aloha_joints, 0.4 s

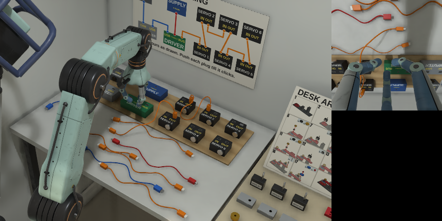R joints -12 7 85 -3 75 -47, 481 91 124, 0 0 -100, 50 87 0, 27, tips 0 -22 147, 19 11 146, -19 11 146. Torso joints 56. Base. Camera -564 -673 1152, 66 40 -64, 56 -83 5
[-0.213, 0.130, 1.481, -0.053, 1.302, -0.827, 0.19, 0.000, -0.022, 0.147, 0.019, 0.011, 0.146, -0.019, 0.011, 0.146, 0.056, 0.000, 0.000, 0.000]

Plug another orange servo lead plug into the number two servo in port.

[-0.365, 0.085, 1.640, -0.188, 1.270, -0.901, 0.20, 0.000, -0.022, 0.147, 0.019, 0.011, 0.146, -0.019, 0.011, 0.146, 0.056, 0.000, 0.000, 0.000]
